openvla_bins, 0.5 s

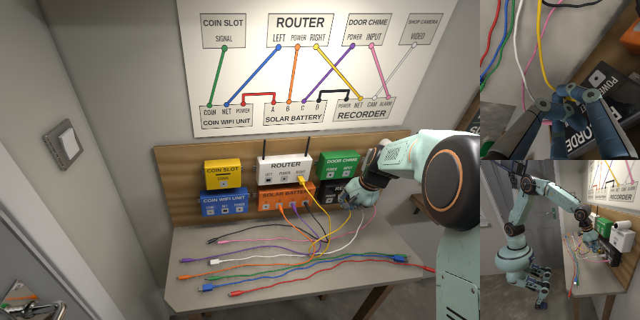R 377 162 749, 1 63 78, -14 -77 63, 11, tips 0 28 102, 7 -2 143, -6 -2 143. Base. Head -8 34. Camera 1428, 0 -83 -56

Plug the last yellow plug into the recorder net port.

127 123 135 128 129 128 35 128 128 127 120 126 123 136 127 122 128 128 128 128 128
